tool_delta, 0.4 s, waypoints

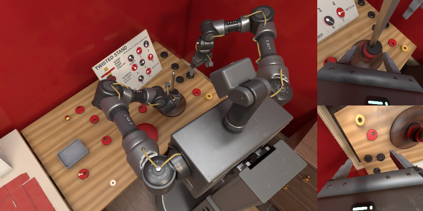R 235 1023 860, 0 100 0, -82 0 -57, 110. L 64 1052 697, 13 68 72, 98 1 -18, 76. Base. Camera 1210, -1 86 51, 100 1 0

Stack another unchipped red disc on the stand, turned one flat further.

R500501500500500500500 L418385428469484533500 B500500500
